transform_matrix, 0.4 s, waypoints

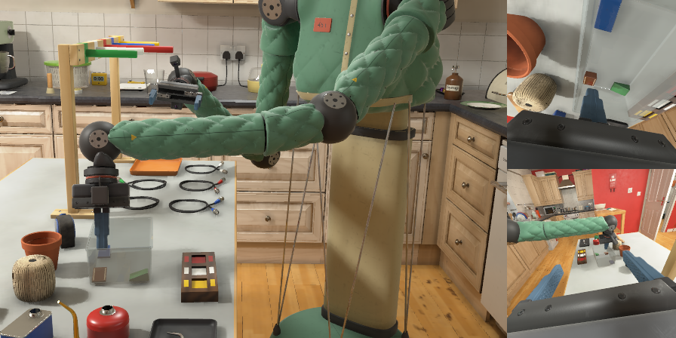R 578 -244 292, 77 62 -15, 63 -77 11, 110. L 997 -29 71, 25 28 -93, -73 68 0, 0. Camera 1693 887 529, -77 -59 -26, -61 79 2
right matrix: 0.048 0.632 0.773 0.578 0.179 -0.767 0.616 -0.244 0.983 0.109 -0.150 0.292; gripper: 0.110
left matrix: -0.633 -0.732 0.253 0.997 -0.677 0.682 0.277 -0.029 -0.375 0.004 -0.927 0.071; gripper: 0.000

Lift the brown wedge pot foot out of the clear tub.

right matrix: 0.047 0.632 0.773 0.578 0.180 -0.767 0.616 -0.244 0.983 0.110 -0.150 0.292
left matrix: -0.633 -0.731 0.256 1.010 -0.677 0.683 0.276 -0.015 -0.377 0.001 -0.926 0.030
